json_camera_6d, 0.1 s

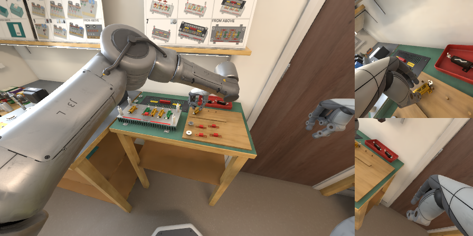R 444 40 385, 0 76 65, 23 -64 74, 8, tips 16 33 134, 16 68 136, 7 47 80, -11 43 71. L 108 -58 639, 0 76 65, 77 41 -49, 20, tips 16 -33 134, 26 -69 135, 7 -68 135, -11 -43 71. Base. Head -5 41. Camera 421, 0 -76 -65
{"right": {"position": [0.444, 0.040, 0.385], "rotation": [-0.973, -0.153, 0.173, 0.231, -0.636, 0.736], "gripper": 0.008, "thumb": [0.016, 0.033, 0.134], "index": [0.016, 0.068, 0.136], "middle": [0.007, 0.047, 0.080], "ring": [-0.011, 0.043, 0.071]}, "left": {"position": [0.108, -0.058, 0.639], "rotation": [0.638, -0.498, 0.587, 0.770, 0.413, -0.486], "gripper": 0.020, "thumb": [0.016, -0.033, 0.134], "index": [0.026, -0.069, 0.135], "middle": [0.007, -0.068, 0.135], "ring": [-0.011, -0.043, 0.071]}, "base": [0.000, 0.000, 0.000], "head": [-0.082, 0.708]}

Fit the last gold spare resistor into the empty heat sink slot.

{"right": {"position": [0.444, 0.040, 0.385], "rotation": [-0.973, -0.152, 0.173, 0.231, -0.636, 0.736], "gripper": 0.008, "thumb": [0.015, 0.033, 0.134], "index": [0.016, 0.068, 0.136], "middle": [0.007, 0.047, 0.080], "ring": [-0.011, 0.043, 0.071]}, "left": {"position": [0.108, -0.048, 0.648], "rotation": [0.638, -0.499, 0.586, 0.770, 0.414, -0.486], "gripper": 0.014, "thumb": [0.016, -0.036, 0.134], "index": [0.026, -0.064, 0.135], "middle": [0.007, -0.064, 0.135], "ring": [-0.011, -0.043, 0.071]}, "base": [0.000, 0.000, 0.000], "head": [-0.082, 0.708]}
